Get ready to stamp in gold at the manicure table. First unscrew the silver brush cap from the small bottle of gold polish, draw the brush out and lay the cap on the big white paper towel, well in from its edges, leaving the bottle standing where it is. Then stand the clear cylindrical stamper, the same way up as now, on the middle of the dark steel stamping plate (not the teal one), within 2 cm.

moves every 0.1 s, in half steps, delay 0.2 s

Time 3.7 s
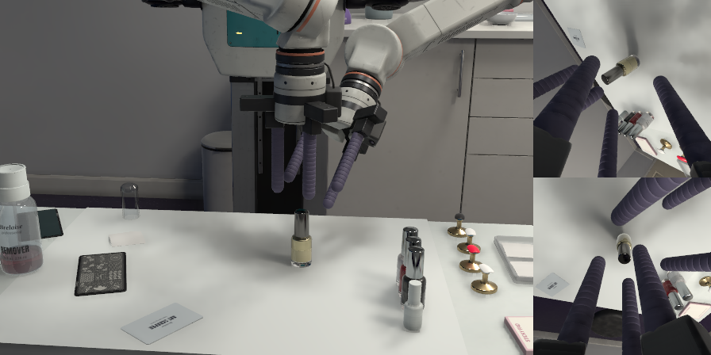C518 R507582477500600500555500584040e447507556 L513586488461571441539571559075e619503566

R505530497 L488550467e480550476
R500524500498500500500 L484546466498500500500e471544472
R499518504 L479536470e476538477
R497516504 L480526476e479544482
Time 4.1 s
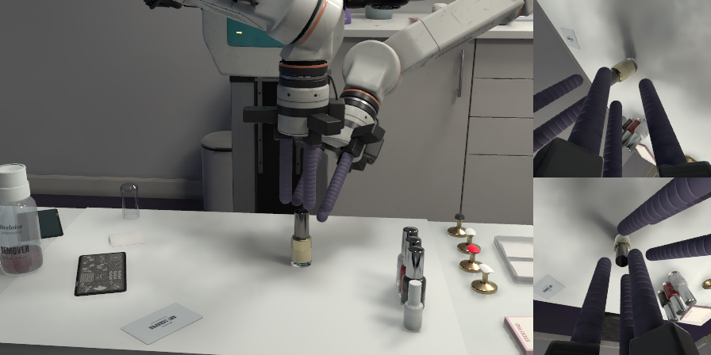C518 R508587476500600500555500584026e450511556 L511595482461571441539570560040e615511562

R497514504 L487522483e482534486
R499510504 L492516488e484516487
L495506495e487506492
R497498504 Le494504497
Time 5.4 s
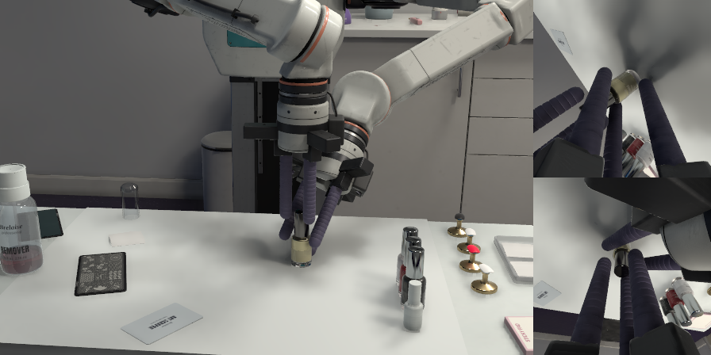C518 R507591476500600500555500584026e450513556 L508602476461570441539571559040e611517559

R497496504500500500482 L498498502500500500480
L500498500
R498498502 L500496500
hold
hold
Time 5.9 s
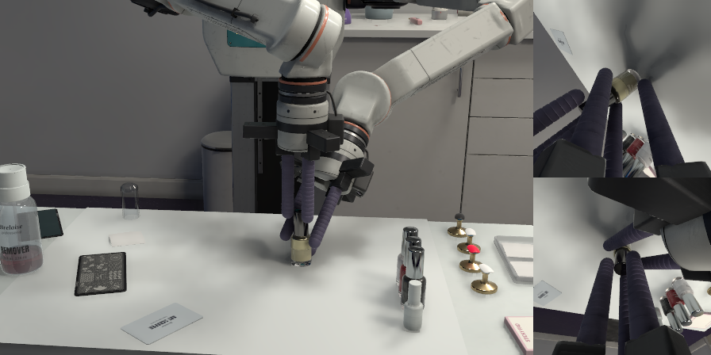C518 R507591476500600500555500584019e450513556 L508602476461570441539571559033e611517559

hold
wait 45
L500498502
R498500502500492500500
R498500502500474500500
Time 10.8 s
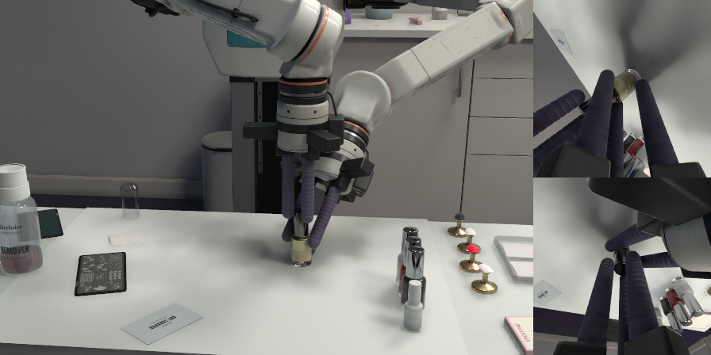C518 R507591476500600500555500584019e450513556 L508602476461570441539571559032e611517559

R498500502498454500500
R497500504498434500500
R497500504500422500500
R497500504500416500500
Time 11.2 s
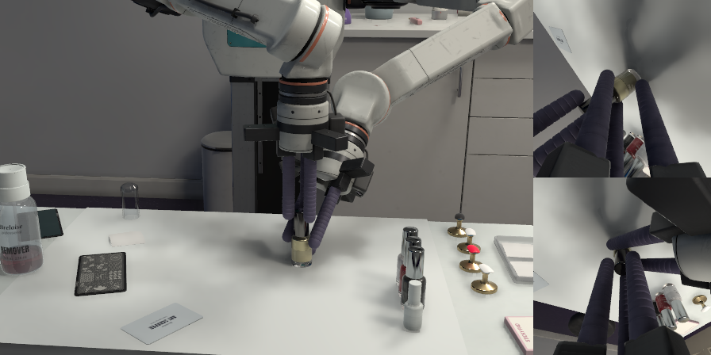C518 R507591476500600500527500596019e450513556 L508602476462571440538571559032e610517558

R499500504500416500500
R499500504500418500500
R497500504500420500500
R497500504502420500500
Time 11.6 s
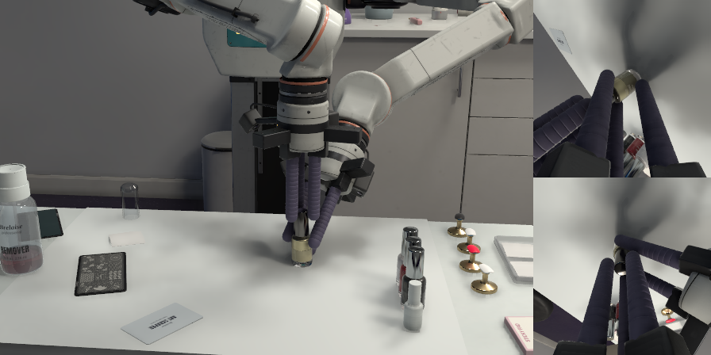C518 R507591476500600499465501594019e450512556 L508602476461571441539571559032e611517559

R497500504502418500500
R499500504500418500500
R499500506500420500500
R497500506502420500500
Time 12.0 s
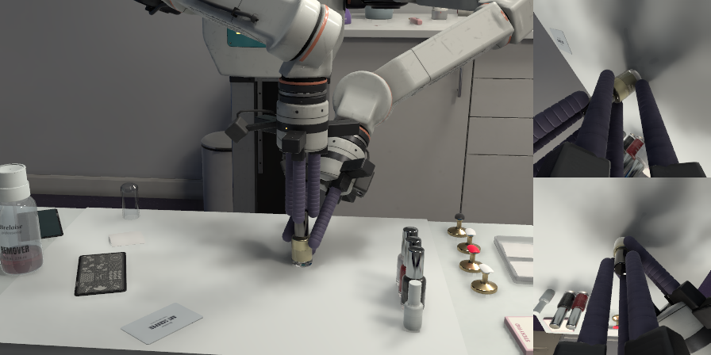C518 R508591476500600499417501556019e450512556 L508602476461571441538571559032e611517559

R497500506502418500500
R497502506502420500500
R497502506502420502500
R497502506502420502500
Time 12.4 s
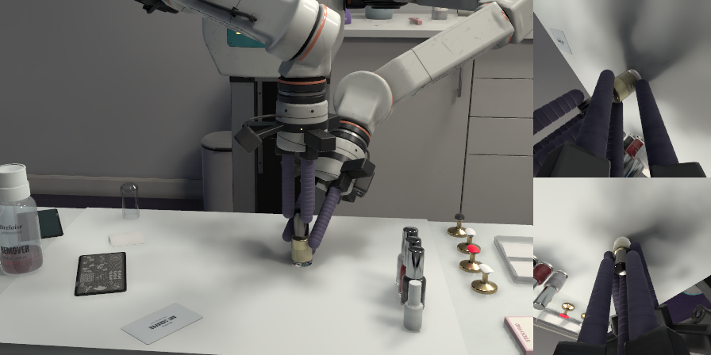C518 R508591476501600499400501498019e449512556 L508602476461571441538571560032e611517559

R497502506502420502500
R497502506502420502500
R497502506502420502500
R497502506502420502500
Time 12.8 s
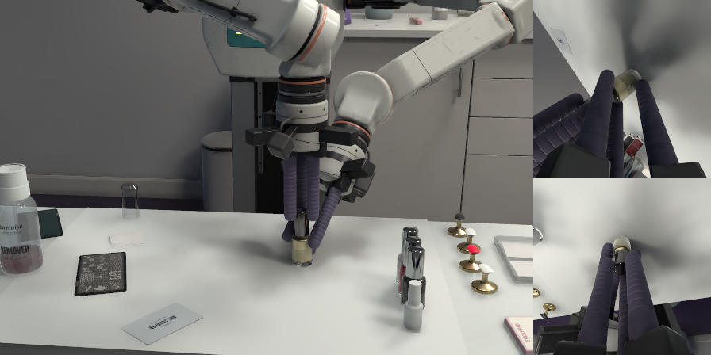C518 R508591476501600499419500441019e450511556 L508602476460571441538571560032e611517559

R497502506502420502500
R497502506502420502500
R497502506502420502500
R497502506501420504500
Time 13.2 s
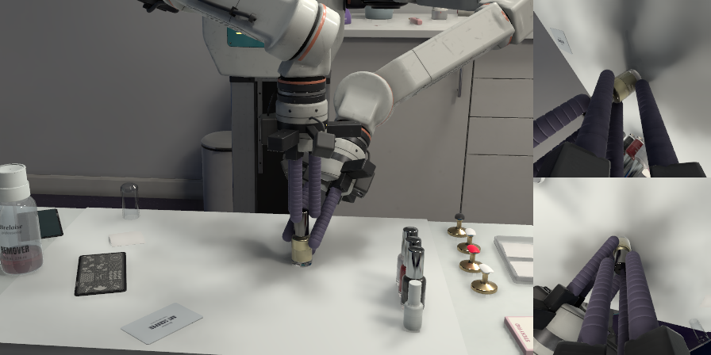C518 R508590476501600499468500405019e450511556 L508602476460570441538571560032e611517559

R497502506501420504500
R497502506500420502500
R495502505500418502500
R495504505502420502500
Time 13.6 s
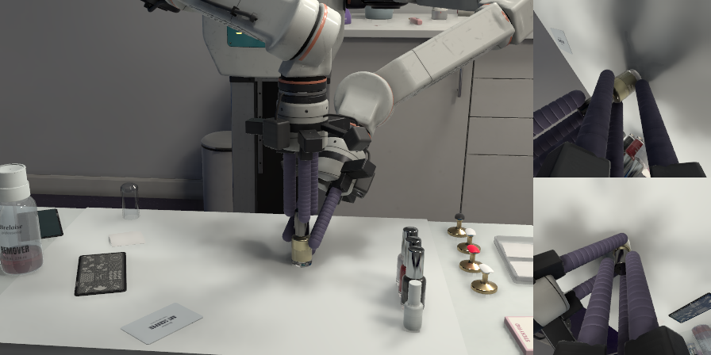C518 R508590476501600499529499404019e450511556 L508602476460570441537571560032e611517559

R497504506501420504500
R497504506501420504500
R495504505501420504500
R495504503500428502500
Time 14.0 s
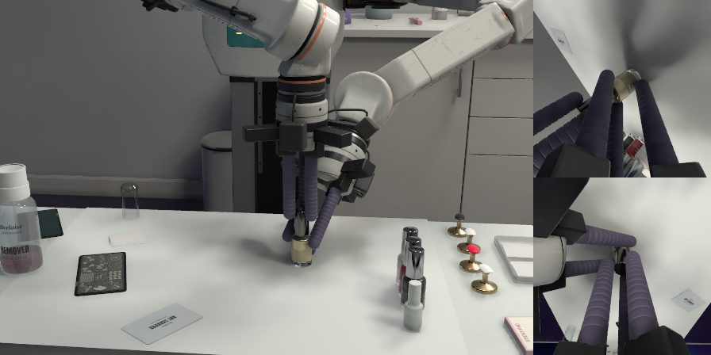C518 R508590476501600499579499439019e450511556 L508602476460570441538571560032e611517559

R495504503502458502500
R495504505501486504500
hold
hold
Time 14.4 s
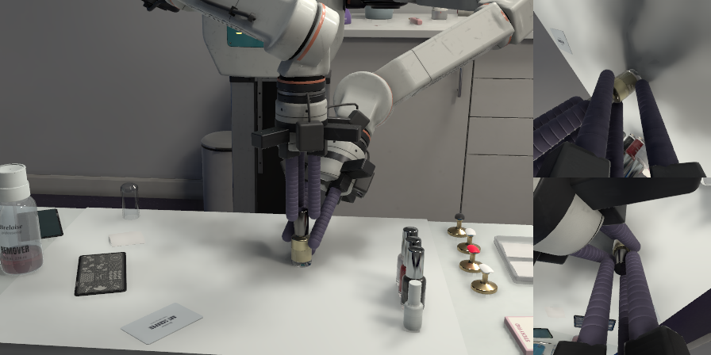C518 R508590476501600500595499469019e450511556 L508602476460570441538571559032e611517559

hold
R495500503500500502515
R495498503500500502508
R497496504
R497494504502508502500
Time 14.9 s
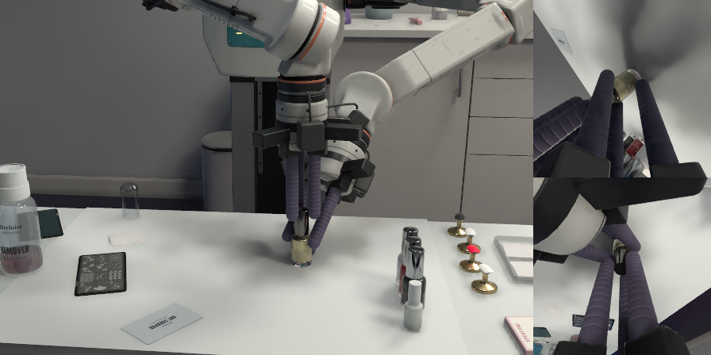C518 R508590476501600499595498470019e450511556 L508602476460570441538571559032e611517559

R499494506502536502500
R497496506500564502500
R497498504500578500500 L498498502
R497498504500582500500
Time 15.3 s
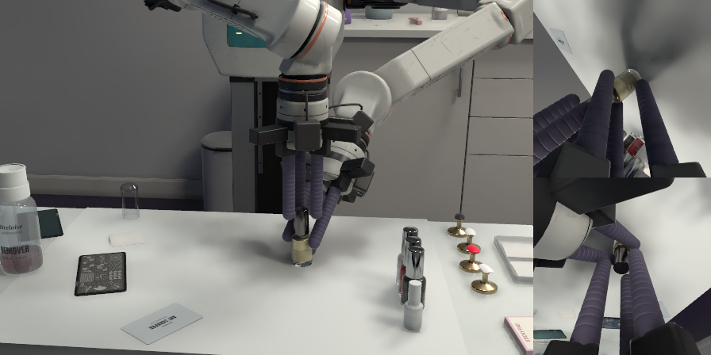C518 R508590476500600500584500446027e451510556 L508602476461570441539571559032e611517559

R497498504500580500500
R499496504498580500500
R497498504498580500500
R497498504500580500500
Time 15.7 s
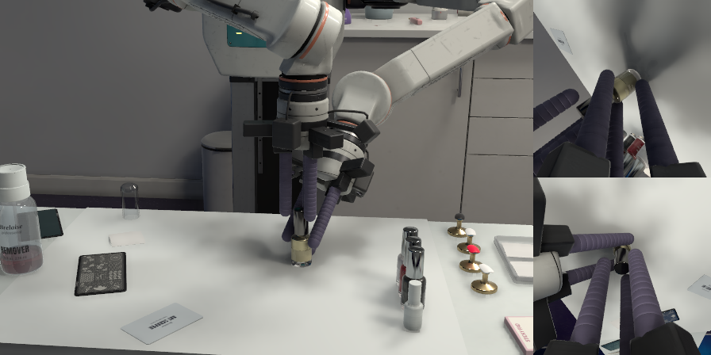C518 R508590476500600500537500407027e451511556 L508602476461570441539571559032e611517559

R497498504500580500500
R499498504500580500500
R497498504500574500500
R497502504500546500500
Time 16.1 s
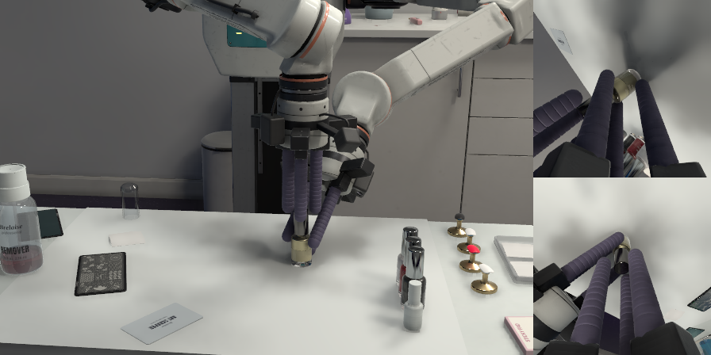C518 R508590476500600500476500403027e451511556 L508602476461570441539571559032e611517559

R497506504498516500500
hold
R497500504
hold
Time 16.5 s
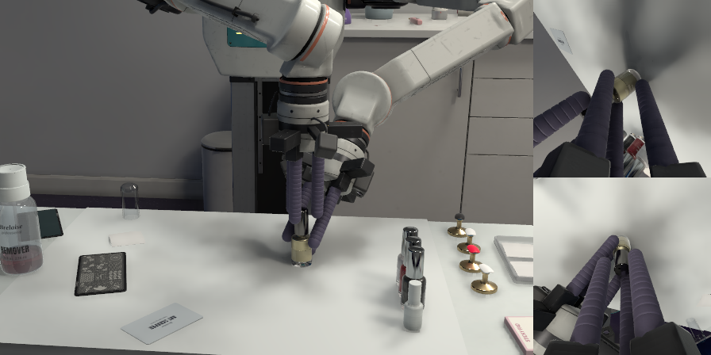C518 R507591476500600499456499410027e451512556 L508602476461570441539571559032e611517559

hold
hold
R497498504500500500482
hold
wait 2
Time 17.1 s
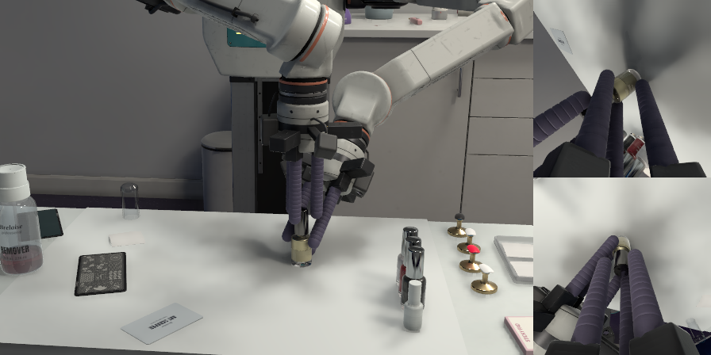C518 R507591476500600500456500410020e451512556 L508602476461570441539571559032e611517559

hold
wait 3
R499498504500490500500
R499498504500460500500
R499498504500432500500
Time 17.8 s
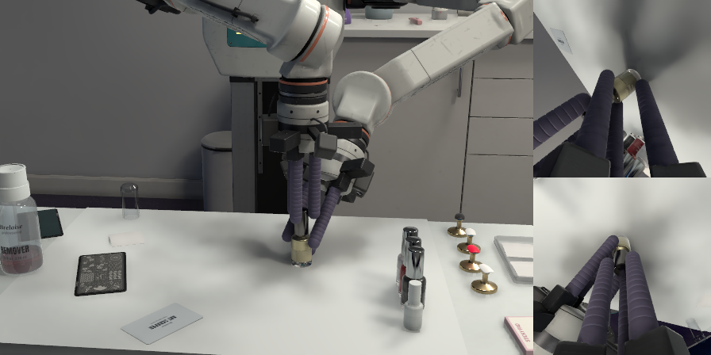C518 R507591476500600500457500410019e451512556 L508602476461570441539571559032e611517559

R497498506500422500500
R497498506502420500500
R497498504502420498500
R499498504502422500500
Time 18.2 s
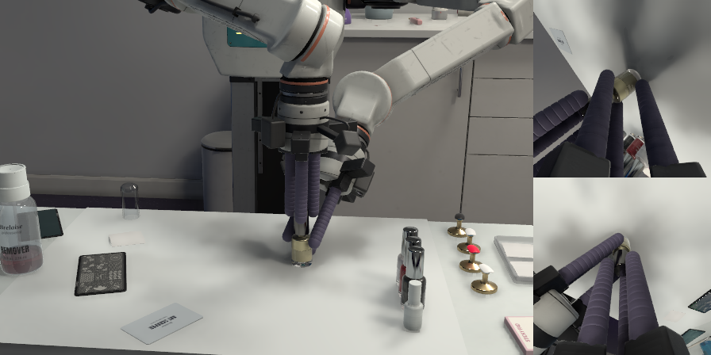C518 R507591476500600499506499400019e451511556 L508602476461571441538571559032e611517559

R497498506502422500500
R499498506502422500500
R497500506502420500500
R497500506502420500500
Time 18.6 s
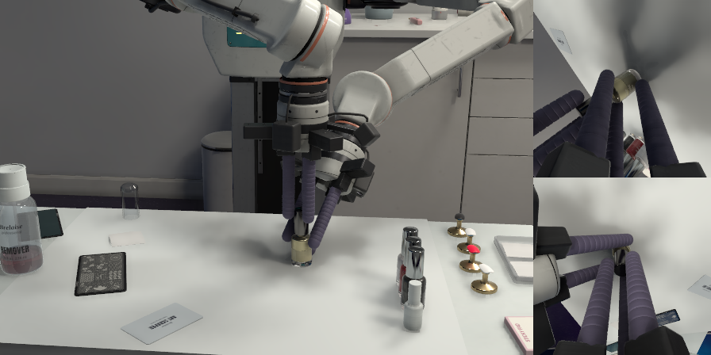C518 R508591476500600499562499422019e451511556 L508602476461571441538571559032e611517559

R497500506502422500500
R497498504500432500500
R497494504500462500500
R497490506500488500500
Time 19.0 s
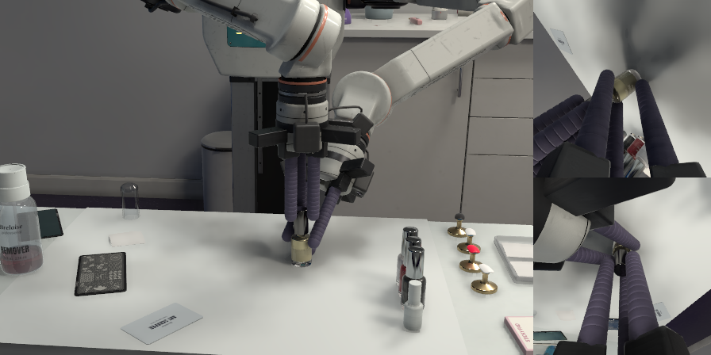C518 R508591476500600500596500471019e451511556 L508602476461570441539571559032e611517559

R497488506
R499488506
hold
hold
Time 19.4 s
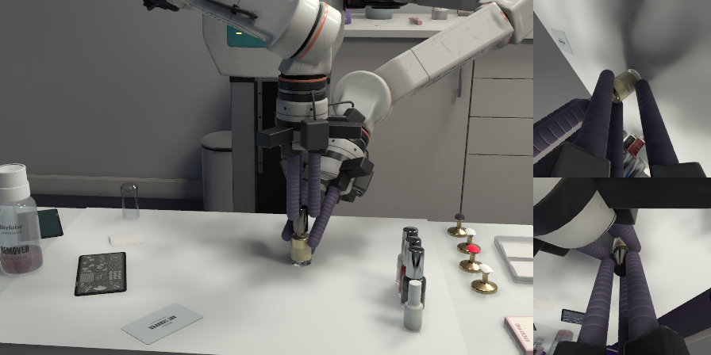C518 R507590476500600499598500482019e450510556 L507602476461570440539571558032e611517559

R497492504
hold
hold
hold
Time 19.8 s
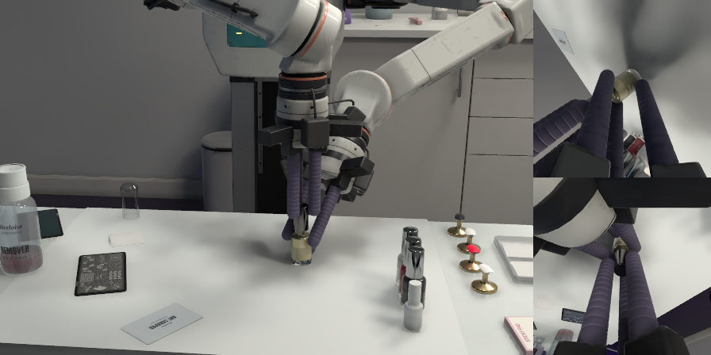C518 R508589476500600500598499482019e451510556 L508602476461570440539571559032e611517559

R497472504
R497446504
R497440504
R497450506
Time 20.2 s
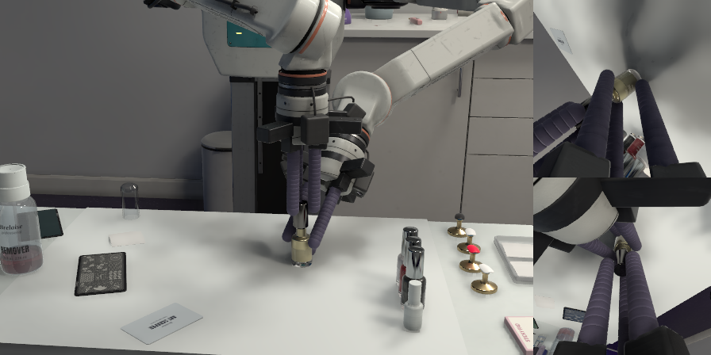C518 R508585476500600500598500481019e450507556 L508602476461570441539571559032e611517559

R497470504
hold
hold
hold
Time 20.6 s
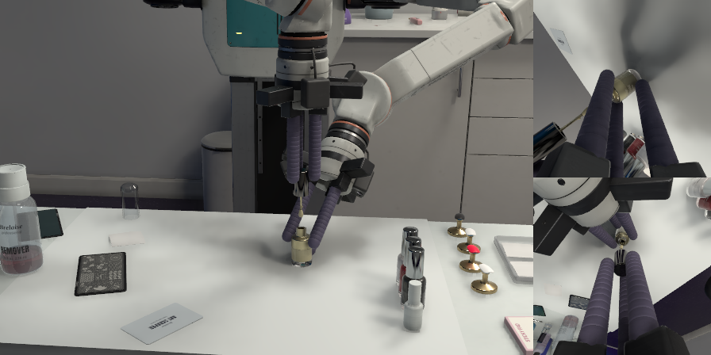C518 R507576476500600500598500481019e450503557 L508602476461570441539571559032e611517559

hold
hold
hold
hold
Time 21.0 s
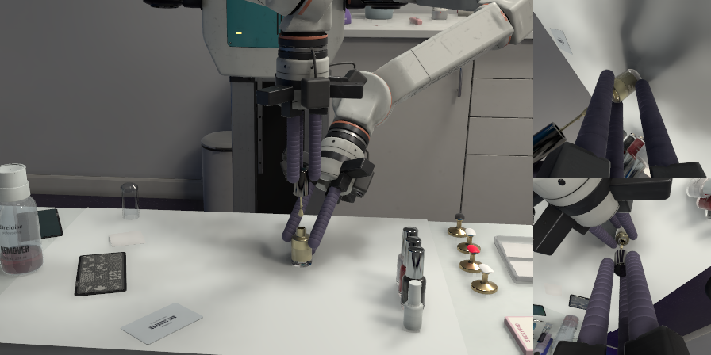C518 R507576476500600500598500481019e450503557 L508602476461570441539571559032e611517559

hold
hold
hold
hold
